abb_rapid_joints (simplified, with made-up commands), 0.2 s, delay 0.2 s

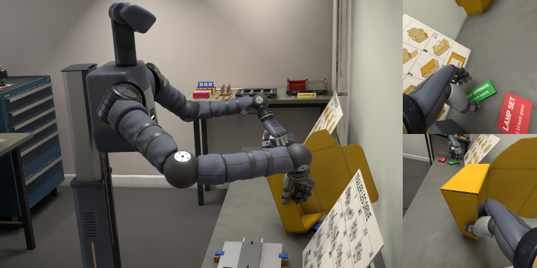R joints 58 47 -58 73 107 -75 -39, 552 -236 117, -32 18 -93, 50 87 0, 0, tips 15 38 125, 21 54 126, 4 53 126, -13 53 122, -27 55 109. L joints 28 49 -17 79 81 -74 -53, 549 380 59, 0 0 -100, -60 80 0, 64, tips 15 -7 124, 21 -86 125, 4 -86 126, -12 -87 122, -27 -89 109. Torso joints 713. Base. Camera 447 -1646 736, -9 96 -28, 100 8 -6
T_ROB_R: MoveAbsJ [58.3,47.3,-58.4,72.9,107.4,-75.0,-38.7], v10, fine, tool0;
T_ROB_R: g_MoveTo 0.3;
T_ROB_R: Set_thumb [14.9,38.2,125.2];
T_ROB_R: Set_index [21.2,53.6,126.4];
T_ROB_R: Set_middle [3.8,53.3,126.1];
T_ROB_R: Set_ring [-13.1,52.7,121.9];
T_ROB_R: Set_little [-27.2,54.7,109.2];
T_ROB_L: MoveAbsJ [27.6,49.3,-17.3,78.8,80.9,-73.9,-53.1], v10, fine, tool0;
T_ROB_L: g_MoveTo 64.1;
T_ROB_L: Set_thumb [15.1,-7.3,124.5];
T_ROB_L: Set_index [20.7,-86.4,125.2];
T_ROB_L: Set_middle [4.3,-86.3,125.5];
T_ROB_L: Set_ring [-12.4,-86.7,121.5];
T_ROB_L: Set_little [-27.2,-88.7,109.3];
Set_torso [713.5];
Set_base [0.0,0.0,0.0];

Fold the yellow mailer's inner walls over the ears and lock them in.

T_ROB_R: MoveAbsJ [58.2,47.3,-58.4,72.9,107.4,-74.9,-38.7], v10, fine, tool0;
T_ROB_R: g_MoveTo 0.0;
T_ROB_R: Set_thumb [20.3,76.2,103.3];
T_ROB_R: Set_index [19.1,33.0,115.1];
T_ROB_R: Set_middle [4.8,44.0,119.7];
T_ROB_R: Set_ring [-12.0,45.5,119.1];
T_ROB_R: Set_little [-27.1,50.2,109.1];
T_ROB_L: g_MoveTo 63.9;
T_ROB_L: Set_thumb [15.2,-7.4,124.5];
T_ROB_L: Set_middle [4.3,-86.1,125.5];
T_ROB_L: Set_ring [-12.4,-86.9,121.5];
